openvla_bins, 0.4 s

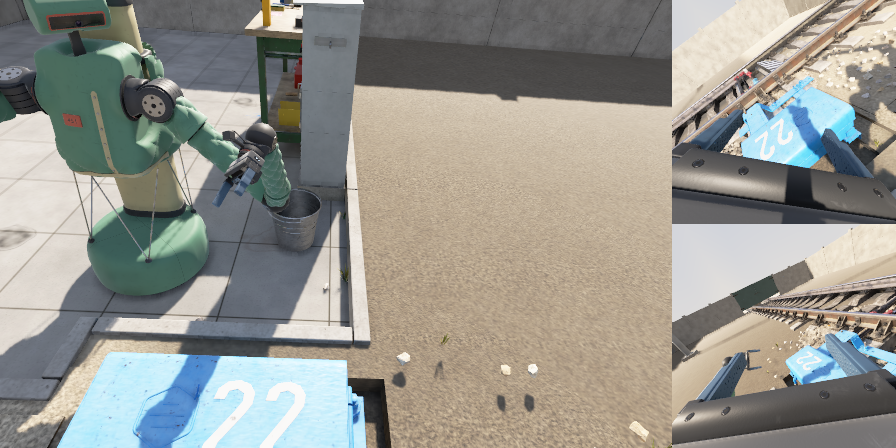R -870 -300 654, 91 36 -23, -42 68 -60, 110. L -272 -70 934, -30 81 -50, -67 19 71, 110. Camera 1394, 7 -78 -62

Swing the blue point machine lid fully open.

128 128 128 128 128 128 255 106 200 150 123 154 100 255
